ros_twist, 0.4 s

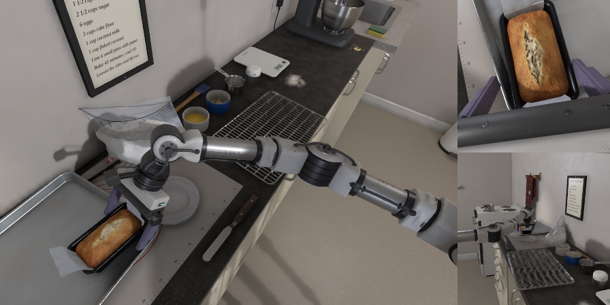R 443 727 956, -37 50 -78, 79 62 2, 110. Camera 139 596 1537, 64 -19 -75, -19 -98 8

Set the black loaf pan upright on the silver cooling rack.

twist: {linear: {x: -0.009, y: -0.008, z: 0.000}, angular: {x: -0.03, y: 0.02, z: -0.04}}
gripper: {position: 0.110}
